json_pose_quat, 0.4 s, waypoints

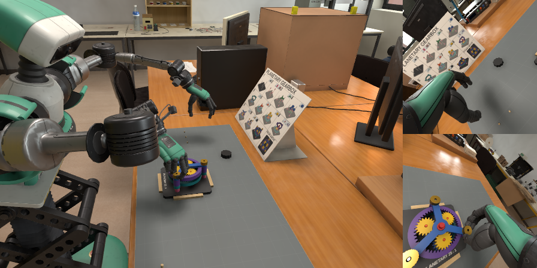R 455 -58 827, 1 0 -100, 67 -74 1, 16, tips 14 31 124, 23 63 125, 7 62 124, -11 43 56, -22 42 51. L 596 297 861, 0 0 -100, -96 28 0, 67, tips 15 -6 124, 24 -88 125, 6 -87 125, -10 -40 66, -21 -39 60. Base. Camera 401 -784 1377, 16 86 -49, 98 -17 2
{"right": {"position": [0.455, -0.058, 0.827], "rotation": [0.001, 0.934, 0.357, 0.006], "gripper": 0.016, "thumb": [0.014, 0.031, 0.124], "index": [0.023, 0.063, 0.125], "middle": [0.007, 0.062, 0.124], "ring": [-0.011, 0.043, 0.056], "little": [-0.022, 0.042, 0.051]}, "left": {"position": [0.596, 0.297, 0.861], "rotation": [0.001, -0.600, 0.800, -0.002], "gripper": 0.067, "thumb": [0.015, -0.006, 0.124], "index": [0.024, -0.088, 0.125], "middle": [0.006, -0.087, 0.125], "ring": [-0.010, -0.040, 0.066], "little": [-0.021, -0.039, 0.060]}, "base": [0.000, 0.000, 0.000]}

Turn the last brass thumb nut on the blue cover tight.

{"right": {"position": [0.455, -0.057, 0.826], "rotation": [0.001, 0.798, 0.603, 0.000], "gripper": 0.020, "thumb": [0.014, 0.029, 0.124], "index": [0.024, 0.065, 0.125], "middle": [0.006, 0.064, 0.125], "ring": [-0.011, 0.044, 0.055], "little": [-0.021, 0.042, 0.051]}, "left": {"gripper": 0.066, "index": [0.024, -0.087, 0.125]}}
